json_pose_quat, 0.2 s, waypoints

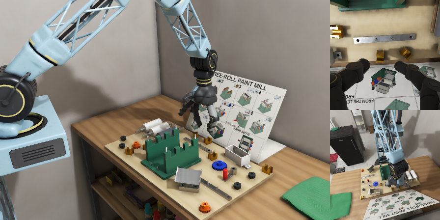R 743 67 105, -1 0 -100, -9 100 1, 47, tips 0 -41 176, 30 124 157, 0 29 178, -30 124 157. Base. Camera 84 -971 720, 39 83 -41, 89 -45 -6
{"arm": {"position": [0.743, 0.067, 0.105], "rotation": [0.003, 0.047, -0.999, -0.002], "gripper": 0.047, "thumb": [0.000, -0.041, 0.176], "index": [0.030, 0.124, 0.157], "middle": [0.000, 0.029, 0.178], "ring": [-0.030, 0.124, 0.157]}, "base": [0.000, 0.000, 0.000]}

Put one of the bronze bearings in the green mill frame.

{"arm": {"position": [0.752, 0.057, 0.087], "rotation": [-0.001, 0.046, -0.999, -0.001], "gripper": 0.034, "thumb": [0.000, -0.029, 0.176], "middle": [0.000, 0.027, 0.178]}, "base": [0.001, 0.000, 0.000]}
